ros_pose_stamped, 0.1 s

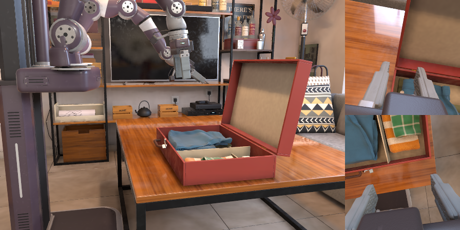R 444 -220 376, 12 0 -99, 0 -100 0, 85. L 649 196 333, 82 1 -58, 1 -100 -1, 41. Base. Camera 178 -1238 423, 22 96 -18, 98 -22 0
right_pose: {position: {x: 0.4438, y: -0.2195, z: 0.3758}, orientation: {x: 0.998, y: 0.002, z: 0.062, w: 0.001}}
right_gripper: {position: 0.0847}
left_pose: {position: {x: 0.6486, y: 0.1956, z: 0.3326}, orientation: {x: -0.888, y: -0.001, z: -0.460, w: 0.005}}
left_gripper: {position: 0.0405}
base: {forward: 0.0000, left: 0.0000, turn_left: 0.000}

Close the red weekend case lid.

left_pose: {position: {x: 0.6746, y: 0.1960, z: 0.3313}, orientation: {x: -0.860, y: -0.001, z: -0.510, w: 0.005}}
base: {forward: -0.0001, left: 0.0001, turn_left: 0.000}
